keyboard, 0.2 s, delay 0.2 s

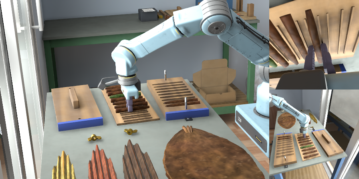R -48 602 1493, 0 100 0, 21 0 -98, 15. Camera 627, -2 34 94, 100 5 0

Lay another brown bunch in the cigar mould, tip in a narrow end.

> d1 r12 q1 x3
